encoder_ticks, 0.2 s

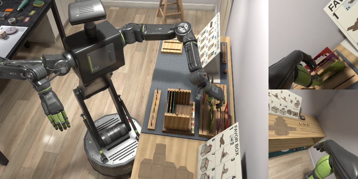R joints 16 114 13 122 104 -70 37, 374 -344 383, 0 0 -100, 100 0 0, 96, tips 15 -12 123, 21 106 124, 4 106 125, -13 107 122, -28 104 102. L joints 105 44 -117 78 66 -74 82, 612 373 181, -5 7 -100, -72 -69 -1, 16, tips 15 -31 124, 24 -62 125, 7 -62 125, -10 -40 66, -21 -39 59. Torso joints 464. Base. Camera 1189 -407 1332, -59 32 -74, 54 84 -7
2226,3342,2195,3437,3233,1249,2465,96,15,-12,123,21,106,124,4,106,125,-13,107,122,-28,104,102,3246,2543,720,2932,2793,1209,2985,16,15,-31,124,24,-62,125,7,-62,125,-10,-40,66,-21,-39,59,464,0,0,2048

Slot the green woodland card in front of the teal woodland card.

2228,3341,2194,3437,3233,1248,2465,96,15,-12,123,21,106,124,4,106,125,-13,107,122,-28,104,102,3226,2534,721,2920,2780,1205,3012,16,15,-31,124,24,-63,125,7,-62,125,-10,-40,66,-21,-39,59,464,0,0,2048
